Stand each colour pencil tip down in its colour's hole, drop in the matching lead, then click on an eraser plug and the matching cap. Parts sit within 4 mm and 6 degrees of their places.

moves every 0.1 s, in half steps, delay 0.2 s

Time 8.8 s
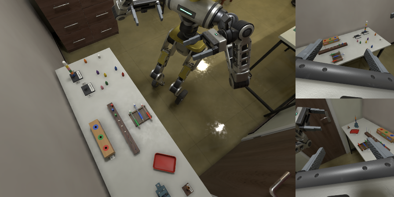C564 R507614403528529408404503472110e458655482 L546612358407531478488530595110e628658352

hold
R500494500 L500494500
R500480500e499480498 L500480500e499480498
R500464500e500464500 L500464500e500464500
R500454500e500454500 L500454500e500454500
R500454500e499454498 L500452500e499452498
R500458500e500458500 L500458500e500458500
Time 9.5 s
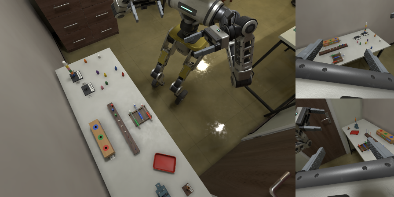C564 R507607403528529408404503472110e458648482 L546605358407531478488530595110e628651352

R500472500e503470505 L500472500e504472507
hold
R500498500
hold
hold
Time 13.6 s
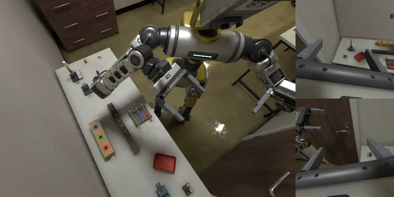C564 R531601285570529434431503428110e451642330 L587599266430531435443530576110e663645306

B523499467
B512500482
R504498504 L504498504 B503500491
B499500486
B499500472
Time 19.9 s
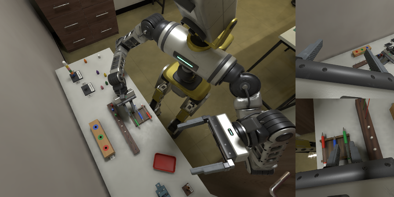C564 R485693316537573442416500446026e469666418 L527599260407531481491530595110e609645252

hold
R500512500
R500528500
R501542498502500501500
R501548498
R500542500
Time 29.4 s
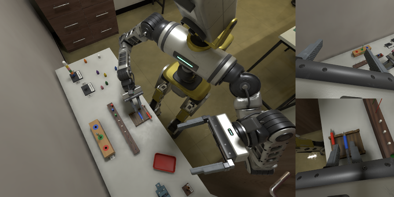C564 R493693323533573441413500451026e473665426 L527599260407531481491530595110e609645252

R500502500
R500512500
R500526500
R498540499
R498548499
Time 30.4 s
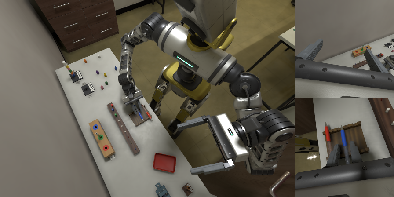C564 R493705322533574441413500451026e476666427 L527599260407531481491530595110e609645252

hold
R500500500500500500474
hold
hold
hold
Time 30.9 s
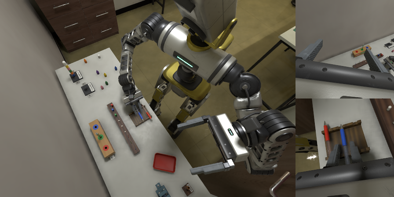C564 R493705322533574441413500451010e477667427 L527599260407531481491530595110e609645252

hold
hold
R500484500
R498468499500496503500
R485454493501480518500
R471446485501464531500
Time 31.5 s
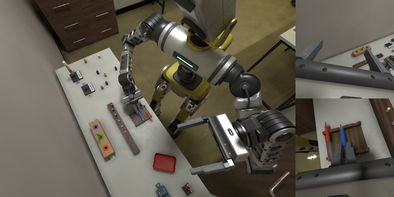C564 R493702322533574441414499450010e475666426 L527599260407531481491530595110e609645252

R462444481501456538500
R457446480501454541500
R453448479501454541500
R448452475501456541500
R445456473501456541500
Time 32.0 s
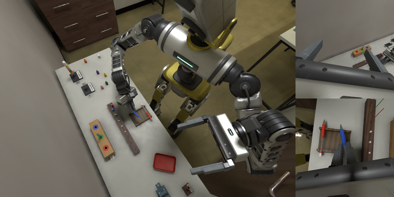C564 R483687317526585454444474421010e460661412 L527599260407531481491530595110e609645252

R442460473501456541500
R439468471501456541500
R433474469501456541500
R432478468501456541500
R430484466501454541500e482476464
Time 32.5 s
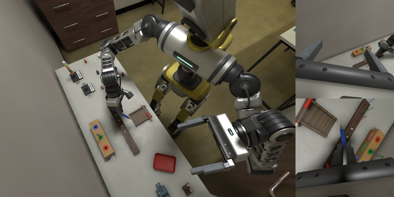C564 R465677309507593463498463407010e449653397 L527599260407531481491530595110e609645252

R430490466501454541500
R427494467501454541500
R426494466500456543500
R427496467500456543500
R430500466500454543500
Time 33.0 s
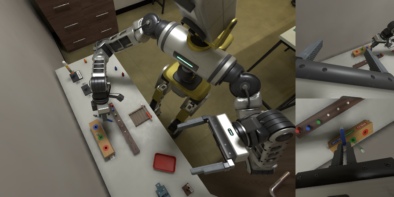C564 R445675300486592462549473417010e445646389 L527599260407531481491530595110e609645252

R433504469501454541500
R451514478501456541500
R473522489501458538500
R490516497501472526500
hold
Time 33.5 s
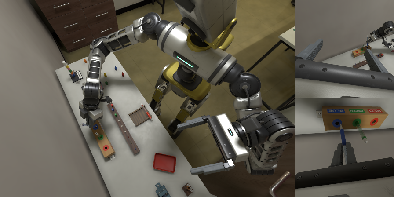C564 R433678294472585455581497442010e443643390 L527599259407531481491530595110e609645252

hold
hold
R503514502
R506528505
R505530506
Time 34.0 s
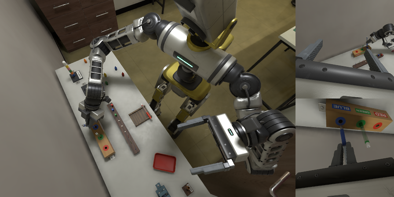C564 R433679294470584454584500446010e443643391 L527599260407531481491530595110e609645252

R504522505
R504518505497500500500
R502514504495500504500
R502510507485500509500
R505508509476500515500
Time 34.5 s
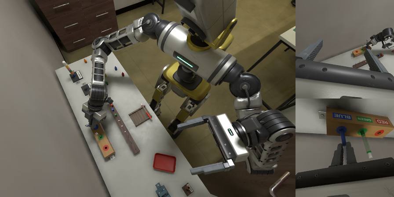C564 R434685296468582452584500445010e444645393 L527599260407531481491530595110e609645252

R505510509475500516500
R505514506480500513500
R503520502
R500522500498500503500
R500520500
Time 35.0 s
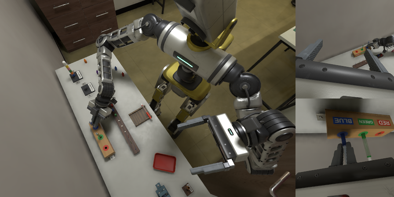C564 R435689297461569439584500445010e447649402 L527599260407531481491530595110e609645252

R500512500
R500506500
hold
hold
hold
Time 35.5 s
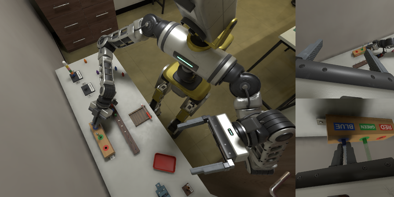C564 R435692297460569440584500445010e448650402 L527599260407531481491530595110e609645252

R500500500500500500516
hold
hold
hold
hold
hold
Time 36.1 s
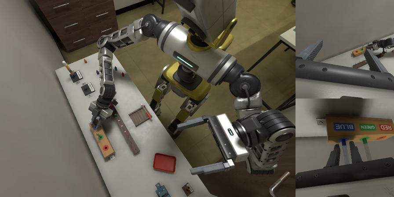C564 R435692297460569440584500445026e448650402 L527599260407531481491530595110e609645252

hold
hold
R505490509
R513478520500502497500
R522466534499508492500
R530462543501514483500
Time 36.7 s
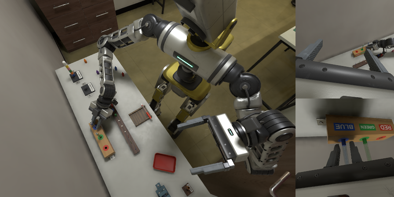C564 R436690299460569440584500445026e448649404 L527599259407531481491530595110e609645252

R535466547500524470500e500490523
R537474546500534460500
R544482544500540454500
R551488542500540454500
R558496537500538454500
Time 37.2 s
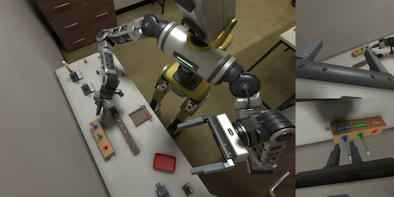C564 R445682310467578447568481429026e448646410 L527599260407531481491530595110e609645252

R561504529500538454500
R563510523500540454500
R565514520501540453500
R565518517501538453500
R566518516500538454500
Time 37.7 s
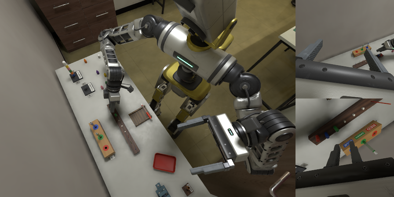C564 R461682319485589456524460412026e450650411 L527599259407531481491530595110e609645252

R566518516500540454500
R566518513500540454500
R567518511500538454500
R564518512500538454500
R564516512500540454500e540526530
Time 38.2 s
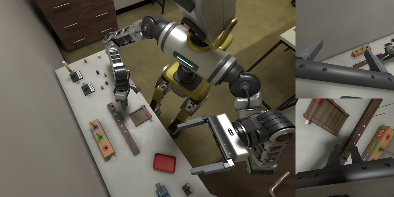C564 R478687323508590457474460412026e456656414 L527599260407531481491530595110e609645252

R564516512500540454500
R564516512500538454500
R563514510500538454500
R552510507499540456500
R539508505499536459500
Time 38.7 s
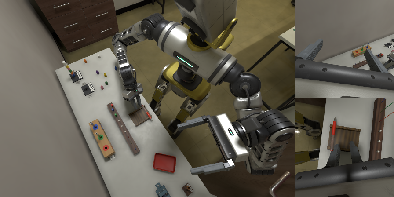C564 R498692326530581449428485433026e467662424 L527599260407531481491530595110e609645252

R522504501499522474500
R507502500500508490500
hold
hold
R498514499
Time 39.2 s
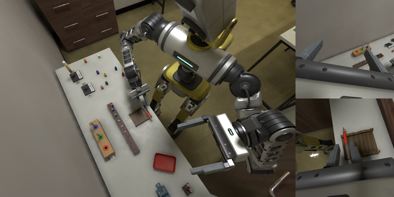C564 R503693327536574443415500447026e473663429 L527599259407531481491530595110e609645252

R498528499
R500542500
R500548500
R500542500
R500530500
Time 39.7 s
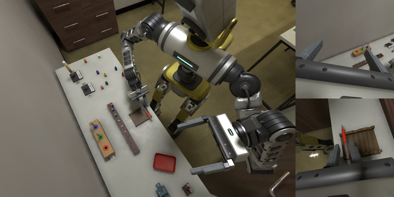C564 R503700327536574443415500447026e475664430 L527599260407531481491530595110e609645252

R500516500
R499508502
hold
hold
R500500500500500500474
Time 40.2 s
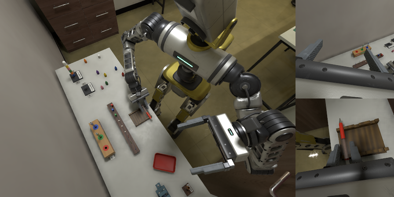C564 R503705327536574443415500447026e476664430 L527599260407531481491530595110e609645252

hold
hold
hold
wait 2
R500484500
R497466498499496504500
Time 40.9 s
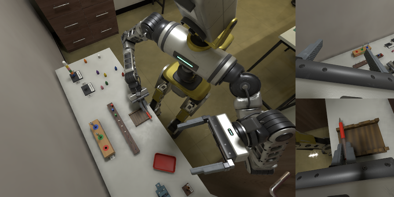C564 R503705327536574443415500447009e476664430 L527599260407531481491530595110e609645252

R479450489498480519500
R460442477497462533500
R449436471498454542500
R446434469498452542500
R445438463498454542500
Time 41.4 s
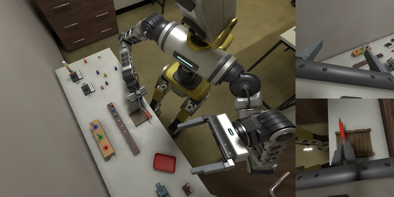C564 R497694323533579448428486432009e465662420 L527599260407531481491530595110e609645252

R443442456497454543500
R441448449496454542500
R440452444496454542500
R442460438497454543500e471474412
R442466431497454543500e477472415
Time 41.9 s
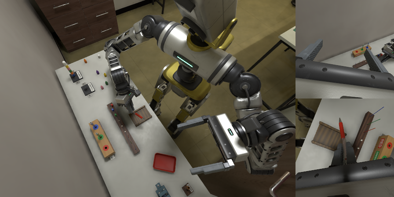C564 R482679312520589458474464410009e452656397 L527599260407531481491530595110e609645252

R443474426497452543500e481468423
R444480425497452543500e486466429
R447488421496454542500
R449492418496454542500
R451494417496454542500
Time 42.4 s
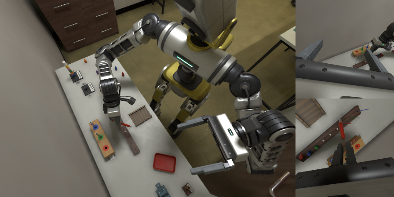C564 R466671293502592461530463412009e447647377 L527599260407531481491530595110e609645252

R451496417496454542500
R451500419497452543500
R456506426496452545500
R470516447494452544500
R484524472495456539500
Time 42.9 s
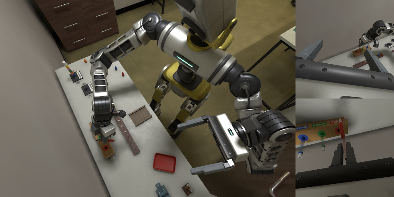C564 R452670269482587455579485440009e448639363 L527599259407531481491530595110e609645252

R492518491496472525500
hold
hold
hold
R503514502e504512501
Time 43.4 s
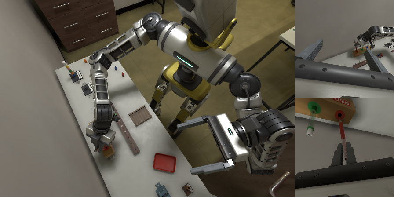C564 R450674265476582448591500459009e447639364 L527599260407531481491530595110e609645252

R504526505e506518505
R505528506
R502522507
R504518505
R502516504496500502500
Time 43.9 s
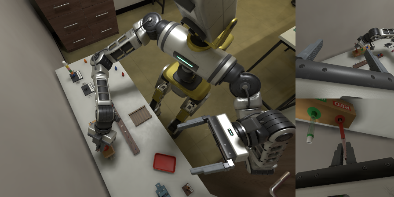C564 R450678266476582448591500458009e448642365 L527599260407531481491530595110e609645252

R503510510484500508500
R506508515476500512500
R506510515474500511500
R505514509480500510500
R504520505488500506500
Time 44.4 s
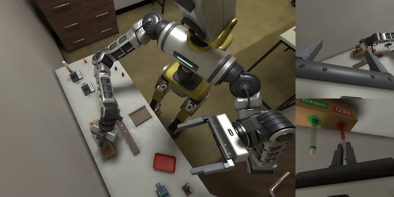C564 R451682269471573438591500458009e448647373 L527599260407531481491530595110e609645252

R500522503
R500518500
R500512500
hold
R500502500
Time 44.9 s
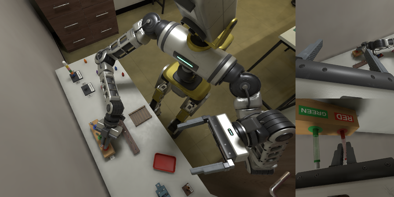C564 R452686270469568433591500458009e449650376 L527599260407531481491530595110e609645252

hold
hold
R500500500500500500517
hold
hold
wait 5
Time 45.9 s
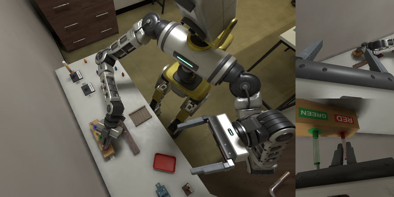C564 R452687270469568433591500458026e449650376 L527599260407531481491530595110e609645252

hold
hold
hold
R504490511
R511478521501502498500
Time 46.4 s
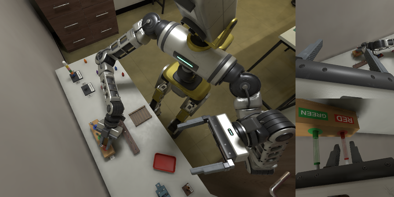C564 R452687270469568433591500458026e449650376 L527599260407531481491530595110e609645252

R517468531499510492500
R519466535496520482500
R520470533494540465500
R521476529491556450500
R523480525488564443500e526534489
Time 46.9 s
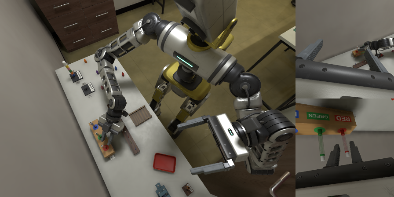C564 R455680277469570435585491448026e448650380 L527599260407531481491530595110e609645252

R525480527489566441500
R528482526489566441500
R528484526489566441500
R532490524489568441500e521522489
R534494521488568443496e510508493
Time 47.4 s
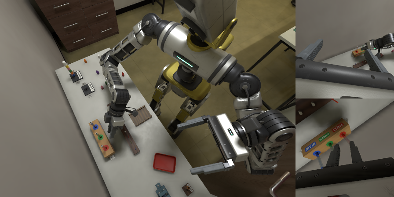C564 R463674285474581447518450415026e455659377 L527599260407531481491530595110e609645252

R535498517487568447500e501500498
R533502516485572451500e496496502
R531508512484574452500e495496504
R528512509485574453500e499500502
R528516506484574455500e503504500
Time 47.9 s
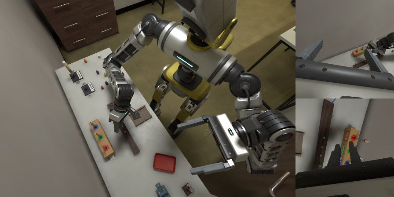C564 R472674290481585450441450437022e456659376 L527599260407531481491530595110e609645252

R529518505484576455500e507508500
R529520502484576455500e511510499
R527522501484576455500e511510499
R523520500484576455500e508510499
R519516502484570458500e504506501
